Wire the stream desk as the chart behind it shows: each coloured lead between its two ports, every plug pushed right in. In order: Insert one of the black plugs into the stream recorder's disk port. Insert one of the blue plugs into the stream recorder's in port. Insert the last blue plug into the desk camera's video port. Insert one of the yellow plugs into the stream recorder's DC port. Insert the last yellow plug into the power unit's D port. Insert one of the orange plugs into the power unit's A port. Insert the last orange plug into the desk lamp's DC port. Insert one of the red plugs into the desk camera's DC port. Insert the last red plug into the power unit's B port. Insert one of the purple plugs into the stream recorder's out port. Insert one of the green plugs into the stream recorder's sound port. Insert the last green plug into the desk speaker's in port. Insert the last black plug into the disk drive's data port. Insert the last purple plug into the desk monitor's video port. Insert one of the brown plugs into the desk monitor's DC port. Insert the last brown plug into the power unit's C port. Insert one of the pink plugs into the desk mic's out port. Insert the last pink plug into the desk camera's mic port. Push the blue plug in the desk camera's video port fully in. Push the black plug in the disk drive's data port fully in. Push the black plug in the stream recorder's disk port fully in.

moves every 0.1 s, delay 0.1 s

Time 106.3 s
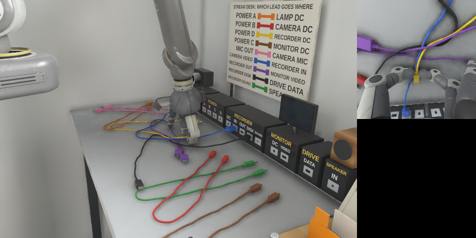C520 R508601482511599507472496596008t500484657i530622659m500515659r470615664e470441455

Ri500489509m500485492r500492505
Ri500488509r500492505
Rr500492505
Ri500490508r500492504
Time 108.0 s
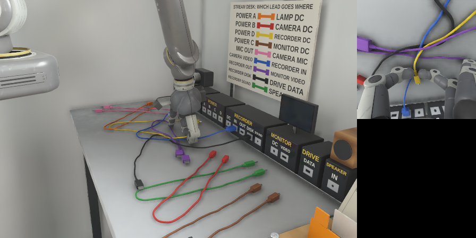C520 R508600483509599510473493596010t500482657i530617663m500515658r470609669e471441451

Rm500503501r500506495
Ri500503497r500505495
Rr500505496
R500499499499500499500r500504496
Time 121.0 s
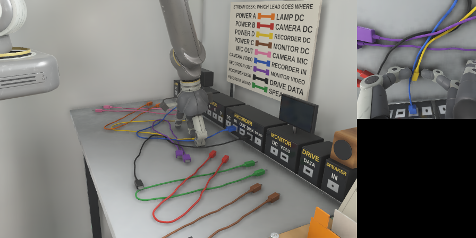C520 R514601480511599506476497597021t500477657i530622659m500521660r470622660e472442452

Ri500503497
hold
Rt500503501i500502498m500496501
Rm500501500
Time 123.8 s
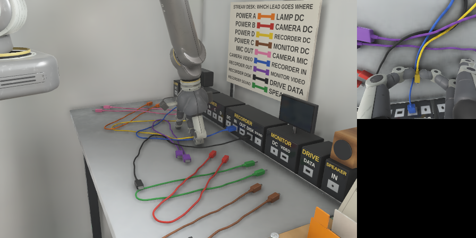C520 R514600481510599508476495597008t500485658i530613666m500516658r470607670e473442450

Rt500492499i500510491m500505502
Rt500492500i500509492m500506502
Rt500494500i500510491r500506495
Ri500509491m500501501r500503497
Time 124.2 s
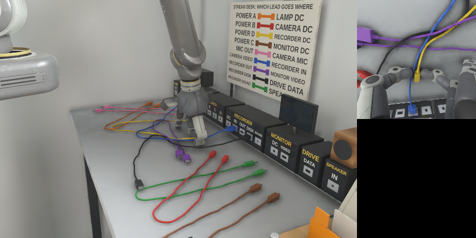C520 R514600480511599507476496597021t500477657i530620661m500521660r470623659e472442451

Ri500504496
R500499500t500499501i500503497m500499500
R501498499499499500500
R502499502499493500500t500501501i500503497
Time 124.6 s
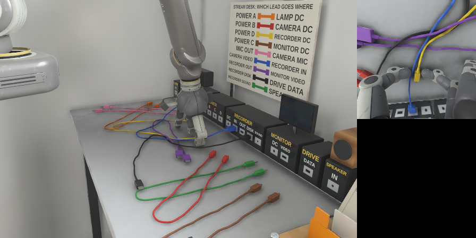C520 R514600480511599506476496597023t500475658i530620661m500521660r470624657e472442452

R503500506500487500500t500502500
R503501505500489500500i500503497
R501503502i500503497
Ri500506494
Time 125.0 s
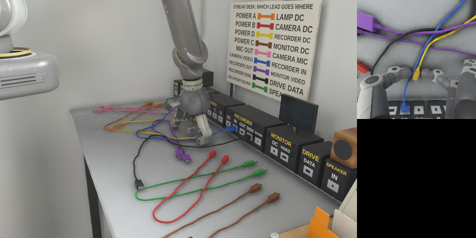C520 R515600482510599507462497593022t500476658i530619662m500521660r470624657e473443450

Ri500507494
R500502500i500508493
Rt500502501m500497500
Rt500504501i500502498m500495500
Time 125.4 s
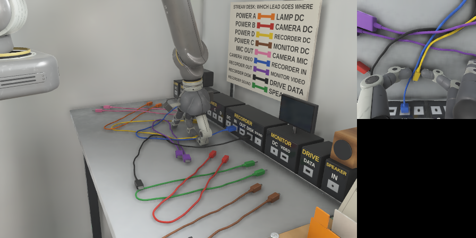C520 R515601482510599507462497593020t500477657i530625656m500521660r470624657e474443449

hold
Rt500504500m500499500
Rm500501500
Rt500503500
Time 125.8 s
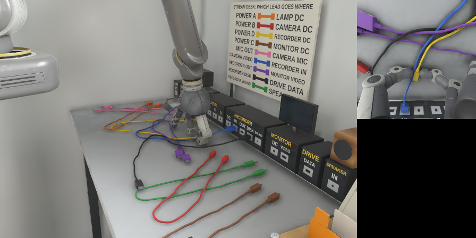C520 R515601482510599507462497593014t500480657i530625657m500518660r470624657e474443450

Rt500503500
Rt500504500
hold
hold
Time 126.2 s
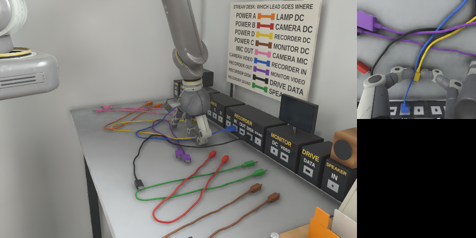C520 R515601482510599507462497593013t500483657i530625657m500519660r470624657e474443450

Rt500503500
Rt500501499i500498502m500494498r500498502
Rt500505497i500493506m500488495r500495504
Rt500509495m500482491r500493506
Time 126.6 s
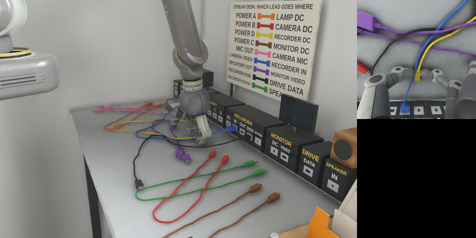C520 R515601482510599507462497593011t500483657i530623658m500518659r470623658e474444450

Ri500493506r500492506
Ri500492506m500485492r500492506
Rt500509495r500492506
Ri500492506r500492505
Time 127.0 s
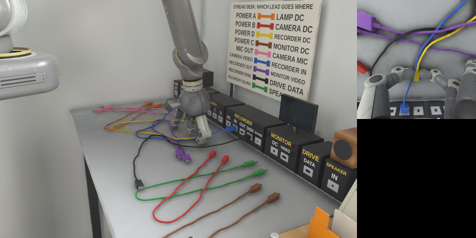C520 R515601482510599508462497593008t500484657i530619662m500516659r470615664e474444449

Ri500492506r500492505
Rt500509496r500492505
Rm500485492r500492505
R500501499i500492506r500492505
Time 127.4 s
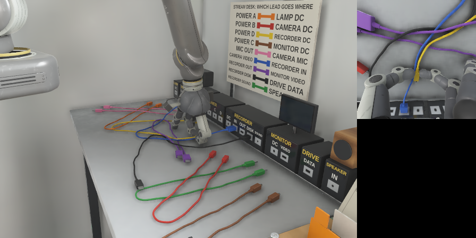C520 R515601482509599508462496592008t500485656i530618663m500516659r470607670e474444448

R500500499r500492505
R500498499i500492506r500492505
R500494500i500492506r500491504
R499490502i500492505
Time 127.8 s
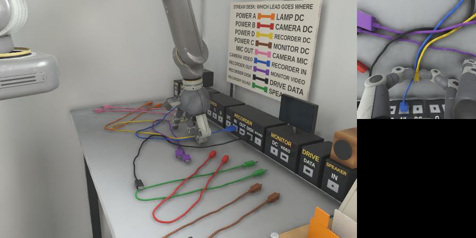C520 R515600482509599508462496592008t500485657i530613666m500516659r470602673e474443448

R497487506t500508497m500487494r500495502
R496487509t500504498i500497502m500492497r500496502
R497490508i500495503m500493497r500498501
R497494505t500504498i500494503
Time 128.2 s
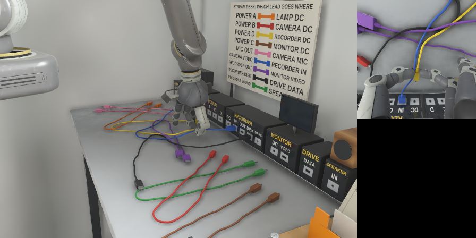C520 R514594485510599507462497593009t500484657i530606671m500516659r470594676e470439450

R498497502t500506497i500498501m500492496
Rt500507497i500498501m500490495
Rt500508496i500497501m500488494r500501500
Rt500509495i500497501m500487493
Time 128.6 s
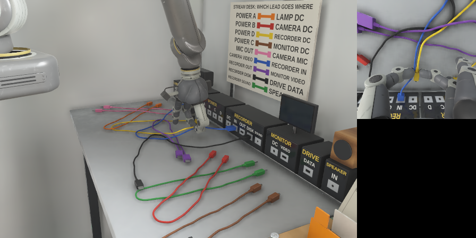C520 R514593486510599507462497593009t500484658i530602673m500516659r470594676e470438450

Rt500510494i500497501m500485492
Rt500511494i500496501m500484491
R499502500i500496502
R499506500
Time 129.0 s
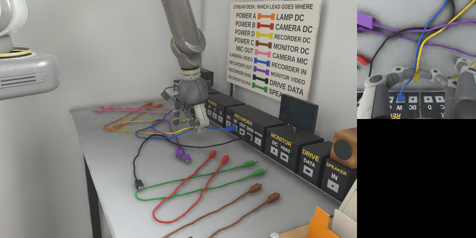C520 R514593486510599507462497593008t500484657i530596675m500515659r470595676e470439450

R499510500i500498501
R499512500
R498511500
R498510500
